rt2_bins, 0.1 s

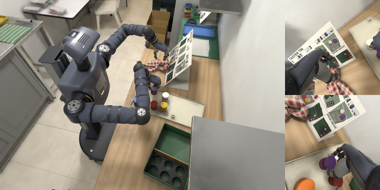R 437 134 101, 5 -13 -99, 93 37 0, 27, tips 15 17 124, 15 75 125, 6 45 64, -10 42 57, -22 41 52. L 451 330 205, 0 0 -100, -100 0 0, 40, tips 15 -19 124, 21 -74 125, 4 -75 125, -12 -75 122, -28 -77 109. Base. Camera 470 -594 1002, -10 58 -81, 99 16 0

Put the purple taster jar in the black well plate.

0 128 128 136 128 128 128 221 128 128 128 128 128 128 128 128 128 128 128 128 128 129 127 128 128 128 128 128 128 148 128 128 128 128 128 128 128 128 128 128 128 128 128 128 128 128 128 128
